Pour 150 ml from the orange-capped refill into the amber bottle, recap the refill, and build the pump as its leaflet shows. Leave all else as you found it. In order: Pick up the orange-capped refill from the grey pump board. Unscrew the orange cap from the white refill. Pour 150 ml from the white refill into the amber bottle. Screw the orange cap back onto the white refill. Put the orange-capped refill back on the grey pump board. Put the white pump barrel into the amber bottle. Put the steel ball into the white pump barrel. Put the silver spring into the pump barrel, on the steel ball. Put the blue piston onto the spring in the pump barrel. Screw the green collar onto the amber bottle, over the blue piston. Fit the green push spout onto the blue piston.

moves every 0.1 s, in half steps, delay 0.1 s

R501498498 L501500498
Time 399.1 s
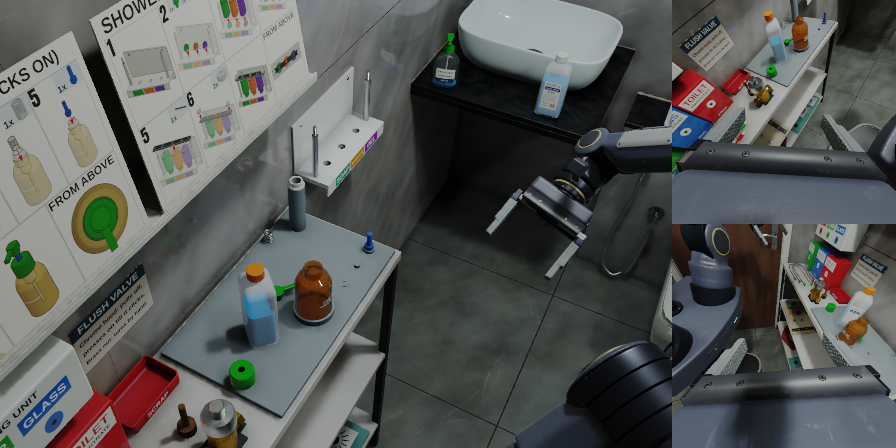C545 R580714448435545439426480564110e652641432 L496714348479562575596528504110e566630327

B502497505
B508490516
B517480533
R502502506 L502498506 B526471549
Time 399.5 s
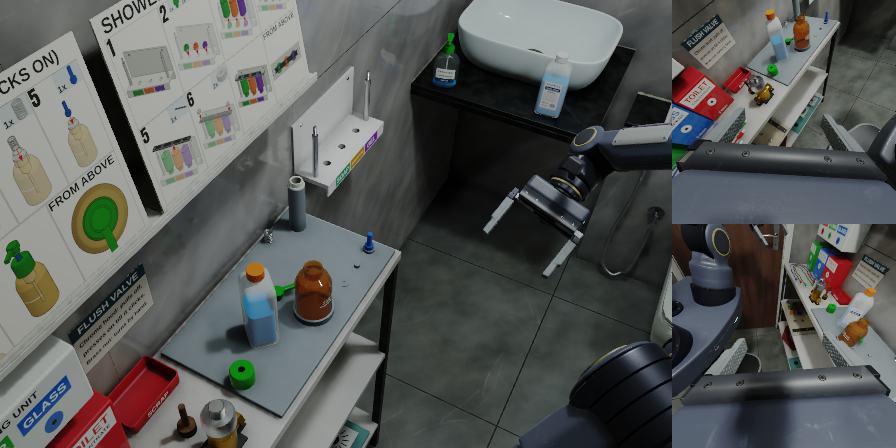C545 R576714450438545436423480561110e649641438 L497714347475562574596528508110e568630330

B533464560
B539459570
B540457573
B539458572
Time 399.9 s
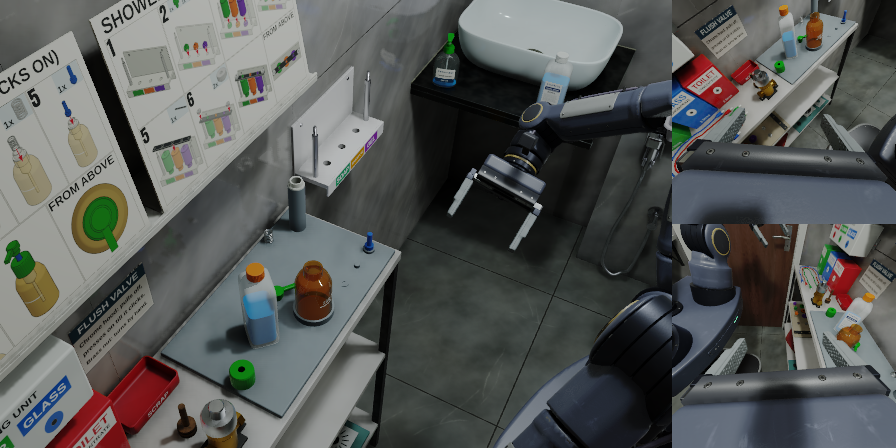C545 R562714466451545426413480546110e636641465 L503714349462562568593528526110e576630344

B537460569
B531466559
B525473547
B517482531
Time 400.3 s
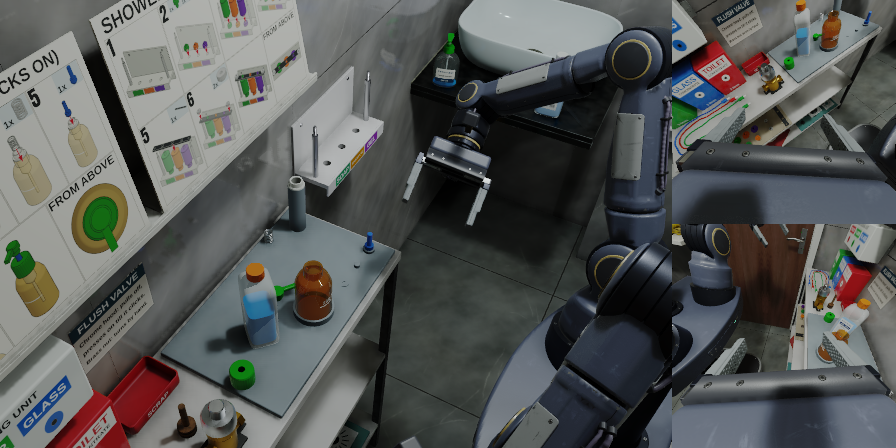C545 R544714476465545418406480528110e618641488 L508714350450563560586528542110e581630358

B508491515
hold
hold
hold
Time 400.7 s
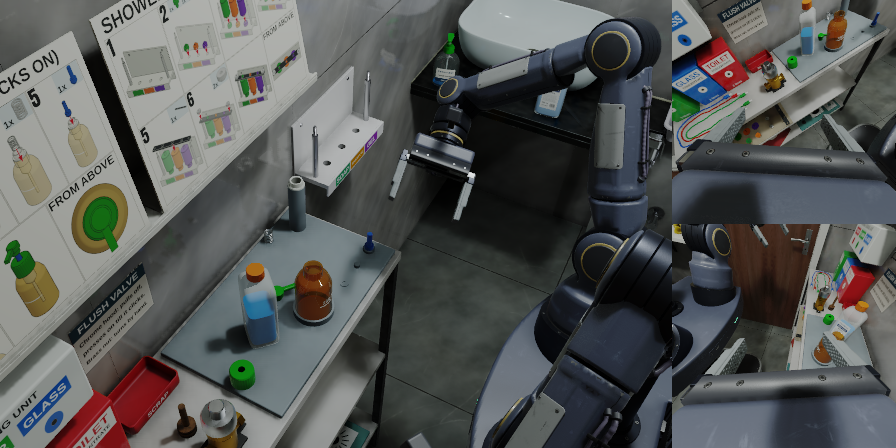C545 R543714476467545417406480527110e615640491 L509714349449562559585528544110e581630360

hold
hold
hold
hold
R496500499501506498460 L495504518502502499472
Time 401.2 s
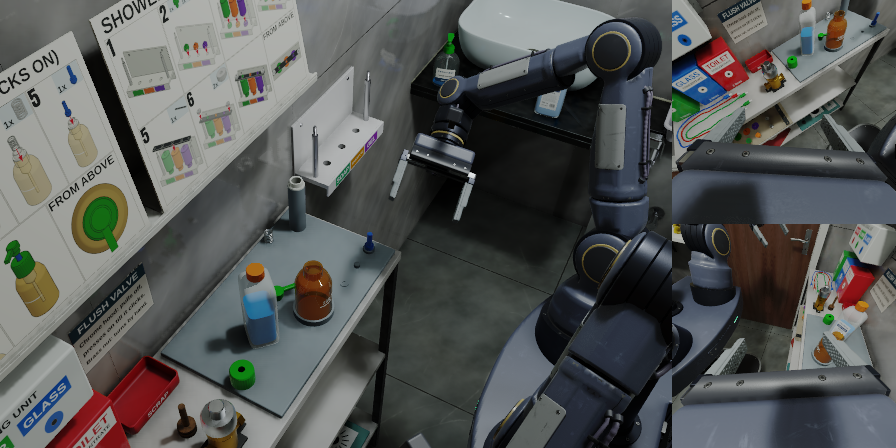C545 R543714476467545417406480527110e615641491 L508714350449562559586528544110e581630360

R490504501501514496460 L485510540506502498500
R484506501502524491460 L473518569512504498500
R478508503503532489460 L466524588514506498500
R474510504504536486460 L461526600516508497500
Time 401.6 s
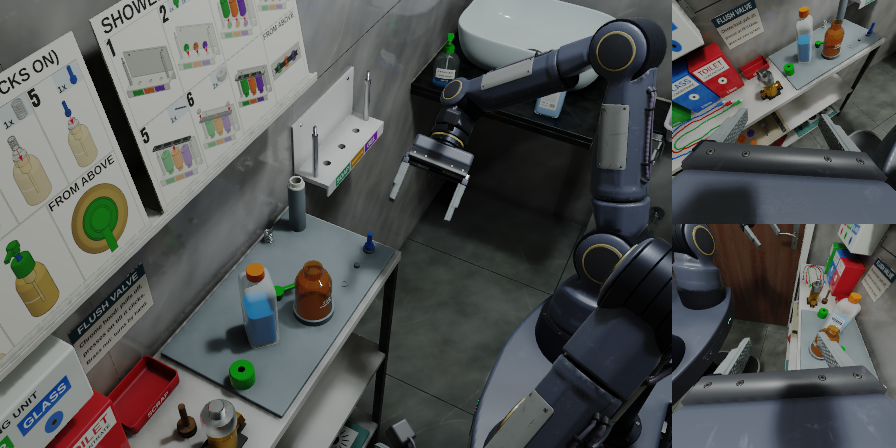C545 R539715476457548424410485541080e617639489 L503717363452559565587524543089e580630355

R474510504504534486500 L461526600516506497500
R474510504502536487500 L460526604516506497500
R476510503502536487500 L462526601516506497500
R476510505504536486500 L462526601516508497500
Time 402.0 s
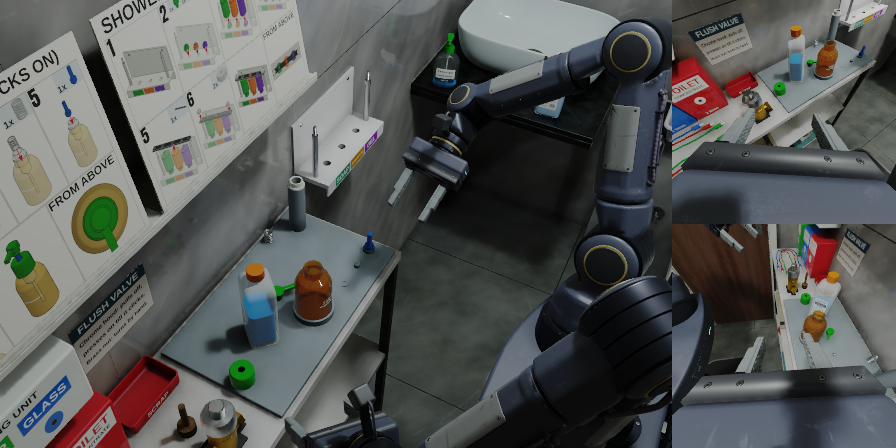C545 R534718477445554437422492562054e621638485 L495723383457553573590517541082e570632343

R475510506504536486500 L460526602516508497500
R476510505505536488500 L460524602516506497500
R476510505503534489500 L462524601516506497500
R479508506502534487500 L460526602516506497500e378558464
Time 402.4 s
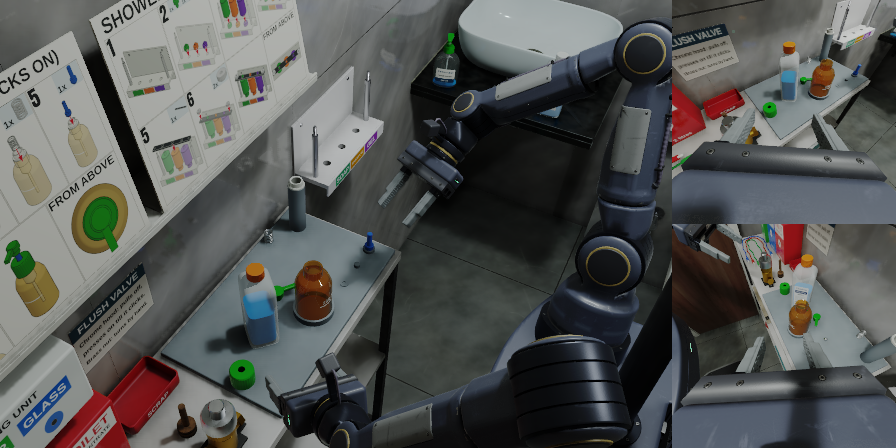C545 R528720479436561454439497579054e623636482 L487728404462545581592510537082e548639333

R479510506504534486500 L459526600514506498500e378566476
R479510506504536486500 L459524600516506497500
R478510504504536486500 L462524601516508497500
R481512506502536487500 L463524593514506498500
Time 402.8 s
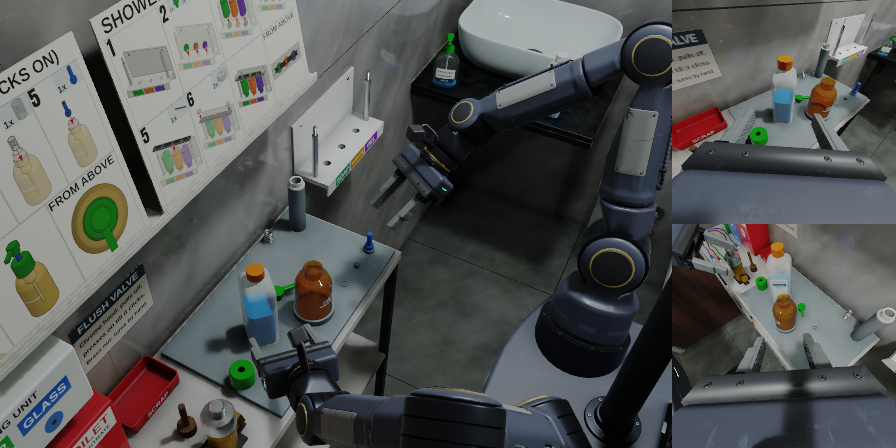C545 R523723480433569472461500592054e623635480 L478734425468537587594504533082e524653330

R481510506502534487500 L467520583512504498500
R483508505503532489500 L475514562510504499500
R485506505503530491500 L483510541
R490506503502524491500 L491504519504500499500
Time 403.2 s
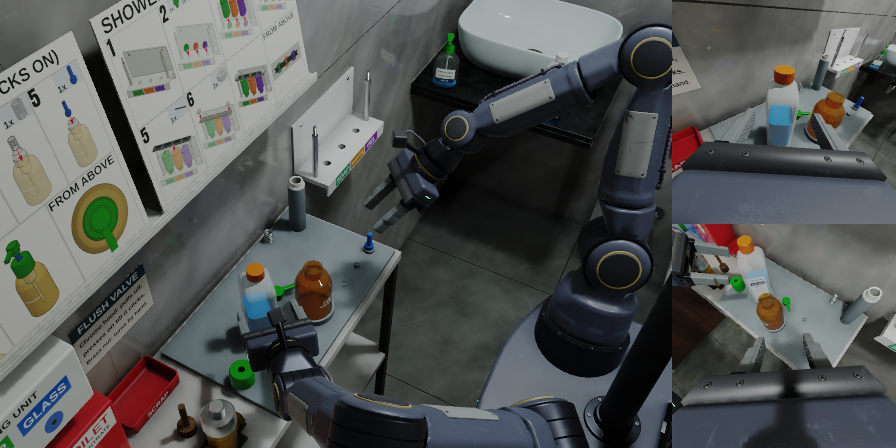C545 R519725481435575488483500598054e620634478 L473738439471531590595500530082e511663336

R494504502500516494500
R499500502501508498500
hold
hold
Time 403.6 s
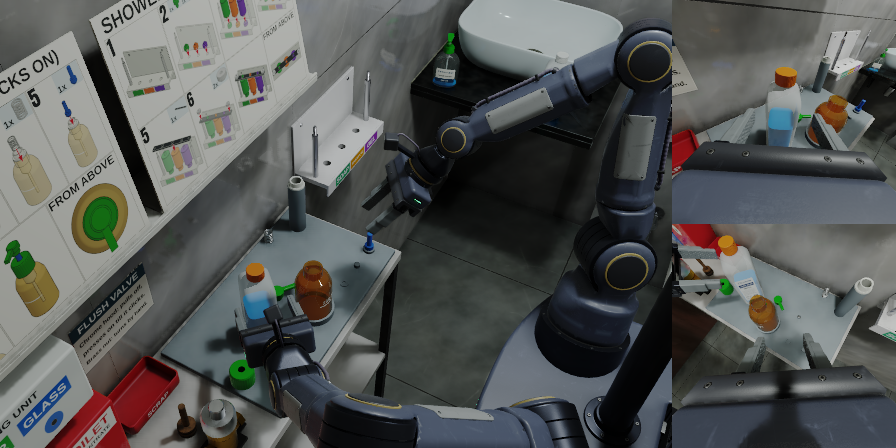C545 R518725482436577494490500599054e619634476 L472738440471531591595499531082e510664336

R502500499
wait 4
R504498499 L504498499
L504496499
R504498499
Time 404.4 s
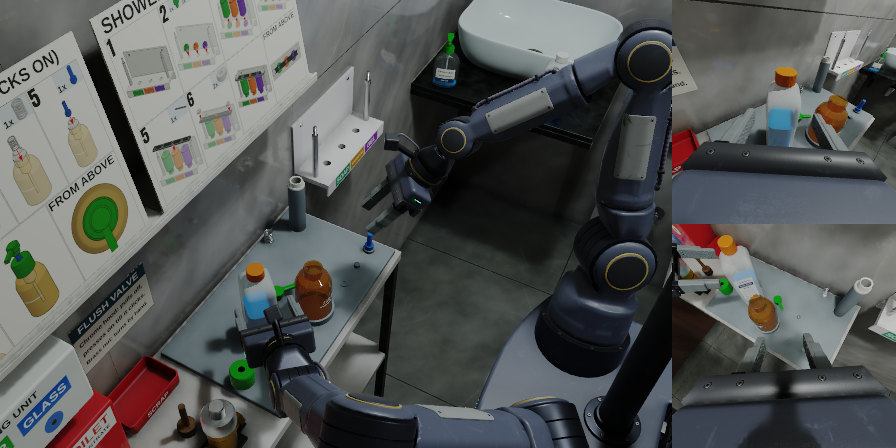C545 R518725482436577494490500599054e619634476 L473738440471531590595499531082e511663336

hold
hold
Le500494508
Le506480527
Le511470543
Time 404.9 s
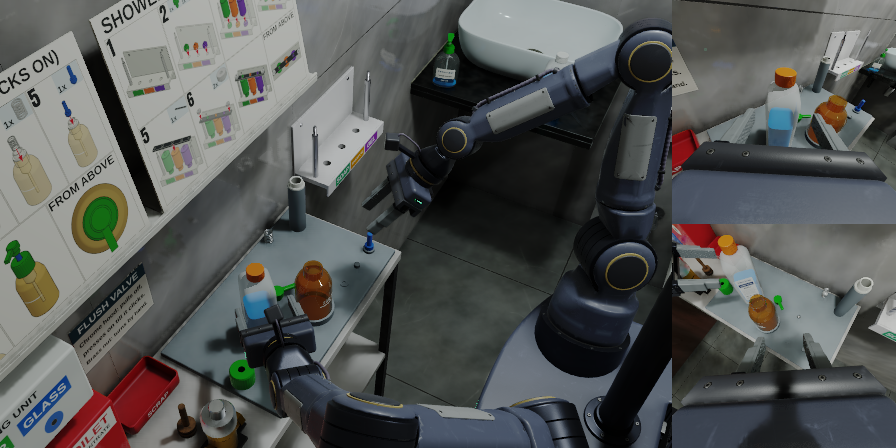C545 R519725482436577494490500599054e619634476 L472738440471531590595499531082e511662338

Le513468550
Le511470551
Le511474551
Le513476550
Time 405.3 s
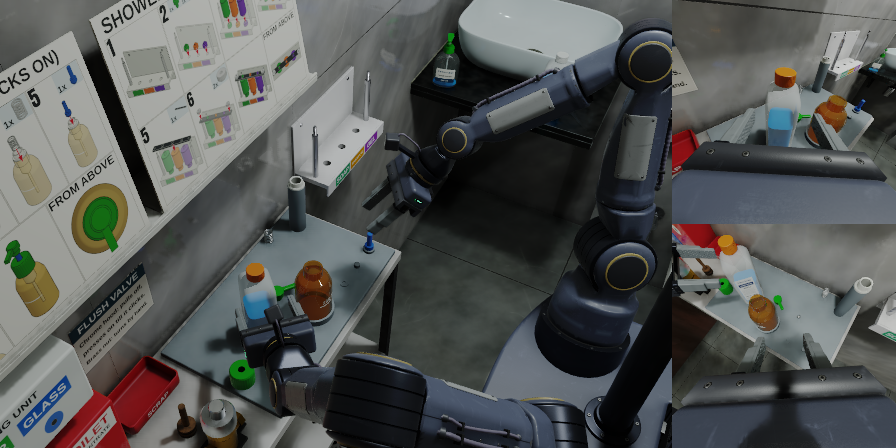C545 R519725482436577494490500599054e619634476 L473737440471531591595500531082e514655348

Le513480550
Le513482550
Le514484552
Le514486554
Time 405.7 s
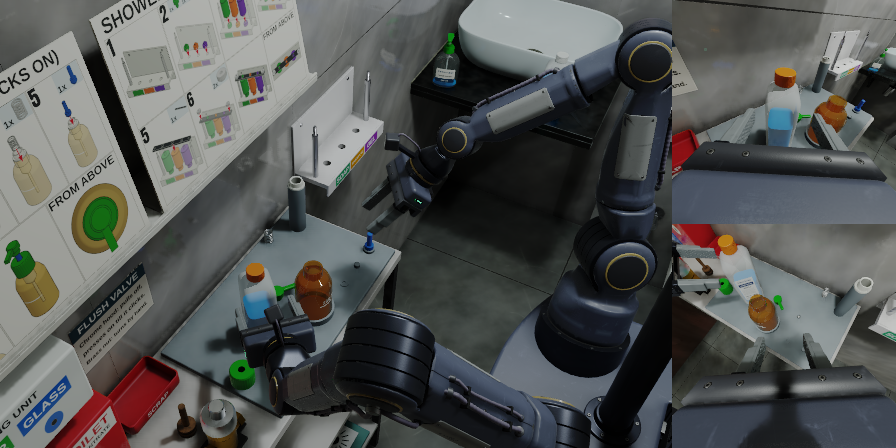C545 R519725482436577494490500599054e619634476 L473737440471531591595499531082e517651358

Le514488552
hold
hold
hold
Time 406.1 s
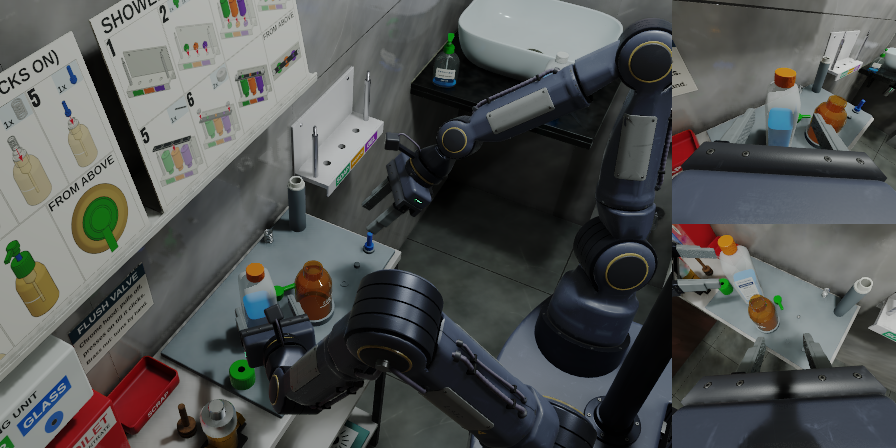C545 R519725482436577494490500599054e619634476 L473737440471531591595499531082e519650365

L498508509
L494518521
R502498499 L491526532501502502500
L488530537
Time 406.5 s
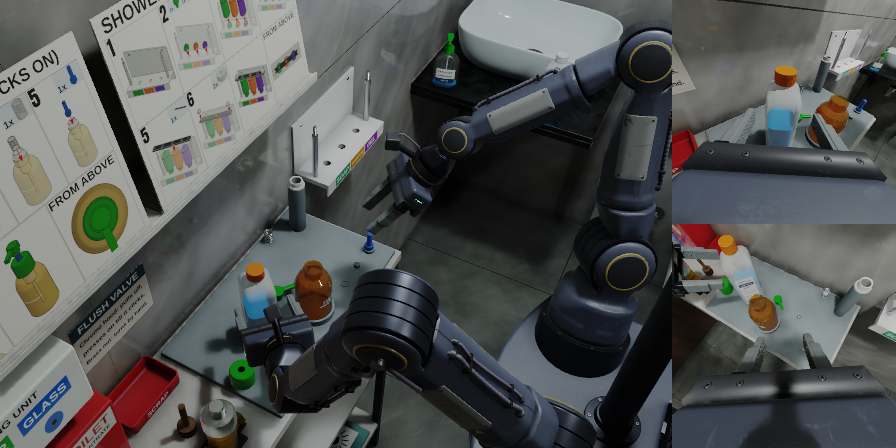C545 R519725482436577494490500599054e619634476 L472740442471531591595499531082e516653368

L488530537
L488530537
L488530537
L488530537
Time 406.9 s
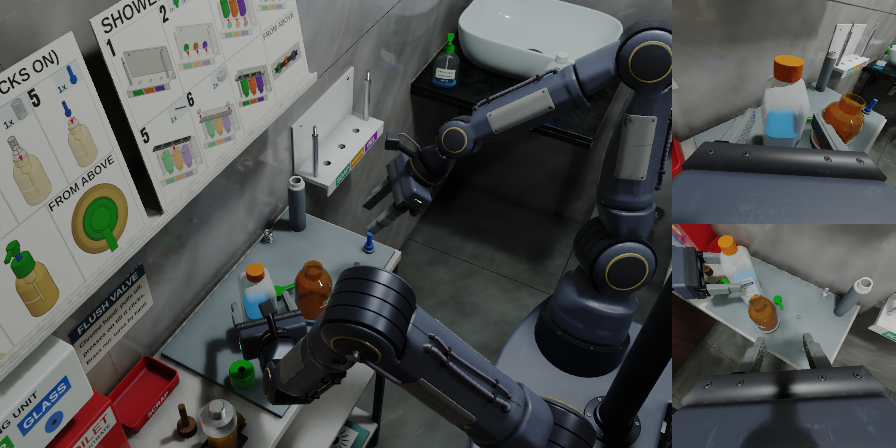C545 R519725482436577494490500599054e619634476 L469747450471530591595500530082e510659375

L492524530
L494516521
L497506511
L501502502
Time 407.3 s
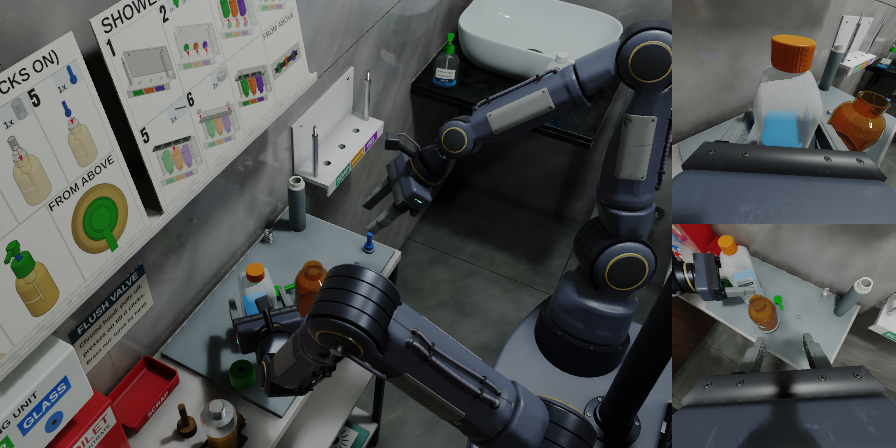C545 R519725482436577494490500599054e619634476 L467751456471530591595500530082e508663379

hold
L501498498498500501495
hold
hold
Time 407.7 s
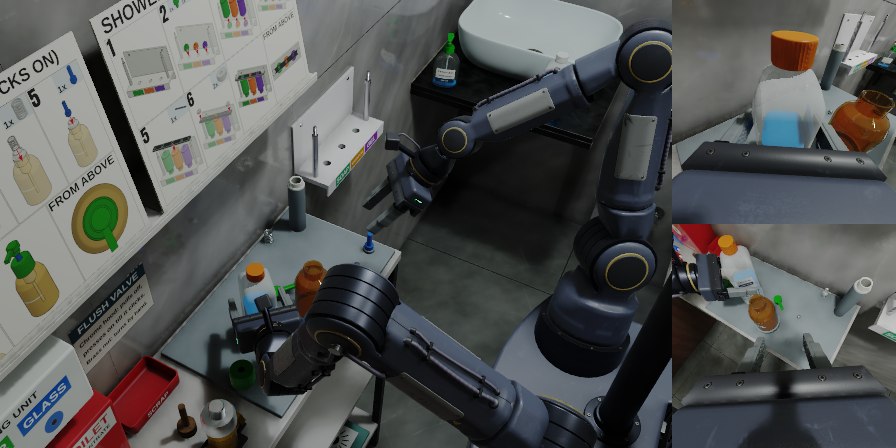C545 R519725482436577493490500599054e619634476 L467751456471531591595501530082e508663379

hold
L502498499500500500495
hold
L502498499500500500495
